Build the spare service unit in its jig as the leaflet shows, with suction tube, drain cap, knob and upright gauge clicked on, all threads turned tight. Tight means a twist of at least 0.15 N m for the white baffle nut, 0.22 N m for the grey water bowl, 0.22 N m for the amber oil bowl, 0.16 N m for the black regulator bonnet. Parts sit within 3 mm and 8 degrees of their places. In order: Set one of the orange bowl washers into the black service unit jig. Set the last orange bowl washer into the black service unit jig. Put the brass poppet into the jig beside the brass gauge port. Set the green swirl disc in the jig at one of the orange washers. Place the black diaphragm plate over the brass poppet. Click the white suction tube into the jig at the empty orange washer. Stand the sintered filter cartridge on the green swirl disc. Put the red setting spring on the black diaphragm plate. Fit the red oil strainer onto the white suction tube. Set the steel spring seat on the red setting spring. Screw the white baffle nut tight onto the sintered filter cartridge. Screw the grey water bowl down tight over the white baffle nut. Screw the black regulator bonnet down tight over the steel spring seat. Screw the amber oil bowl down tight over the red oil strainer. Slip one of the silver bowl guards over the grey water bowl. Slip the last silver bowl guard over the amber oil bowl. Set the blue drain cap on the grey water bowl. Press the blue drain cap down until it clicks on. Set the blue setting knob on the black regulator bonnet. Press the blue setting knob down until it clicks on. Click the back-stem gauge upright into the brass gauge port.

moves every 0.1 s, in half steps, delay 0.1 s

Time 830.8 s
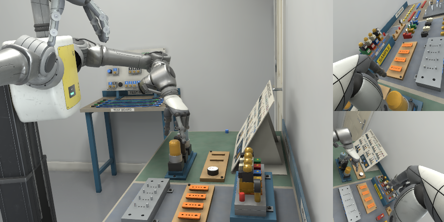C514 R447501466500600500593500536104t509490633i525612635m507613635r489613631e388517418 L500594549488599492445500583073t509510633i516388634m506453581r489456571e487540664

L507456520501498498500t501494500i500510501
L521454545t501492501i500511501
L535464569501498498500t502490500i500510500
L546478586501498498500t502490500i500510500
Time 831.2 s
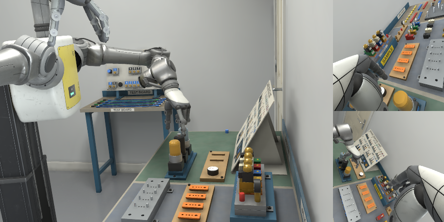C514 R447501466500600500593500536104t509490633i525612635m507613635r489613631e388517418 L503587556489599493444500583061t510503634i516399635m506453581r489456571e485532672

L550496594503496497500t502489500i500510500
L551508595t502490500i500510500
L550516594501498498500t502490500i500511500e467474554
L550518592501496496500t502489500i500511500
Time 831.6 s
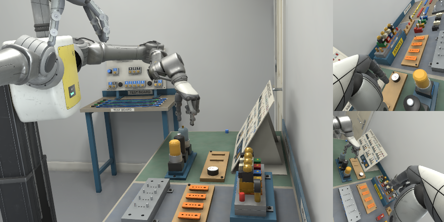C514 R447501466500600500593500536104t509490633i525612635m507613635r489613631e388517418 L514586575491599493442500582040t512489634i516413635m506453581r489456571e477526685

L550518592503496497500t502489500i500511500
L550520594503496497500t501492500i500510500
L550522594t501493501i500505500
L550522594501498496500t501493501i500504500
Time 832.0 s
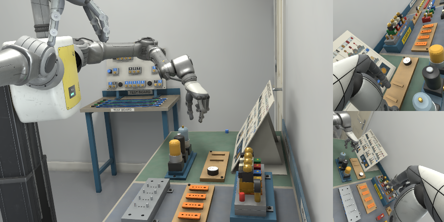C514 R447501466500600500593500536104t509490633i525612635m507613635r489613631e388517418 L525591595493600495440500580022t514477634i516426636m506453580r489456571e470523694

L550520592503496497500t500500499i500505499m500500499
L548520591503496497500t500495498i501510498m500500497r500500498
L550518592503496497500t501497500i499500500m500499500r500500501
L550520594t500496500i500501500m500500501r500500501e493492508
